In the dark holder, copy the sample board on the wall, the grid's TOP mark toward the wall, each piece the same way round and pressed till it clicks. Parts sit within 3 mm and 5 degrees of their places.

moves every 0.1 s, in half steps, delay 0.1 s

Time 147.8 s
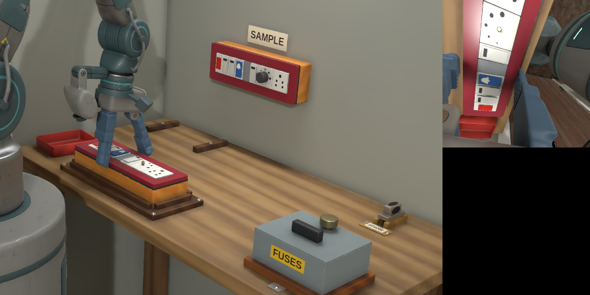C519 R448630595489599490429485432090e431486558

R497498494
hold
hold
hold
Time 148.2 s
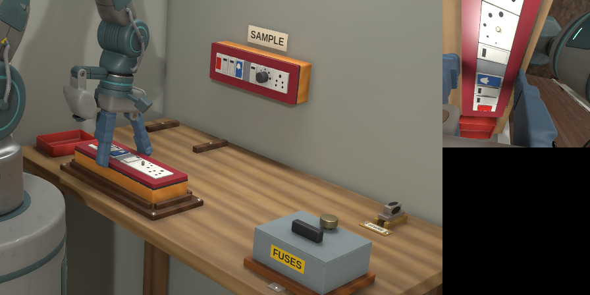C519 R448630595489599490429485432090e431486558

R500476497
R500450497
R507428496501502499500
R515424490501506499500
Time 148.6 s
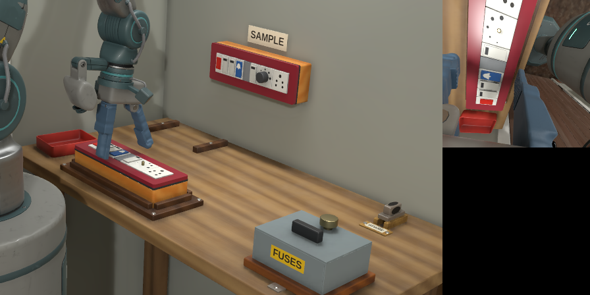C519 R448622594489599490428485432090e428483551

R533436482500510500500
R551458474500514500460
R577486464501522499460
R600502453501528496460
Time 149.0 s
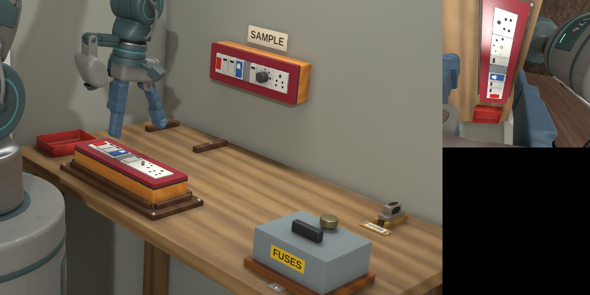C519 R458613590489599492422486439090e428480543

R617514444501532496500
R626518441502534494464
R628518440502536492500
R629518439502536492500
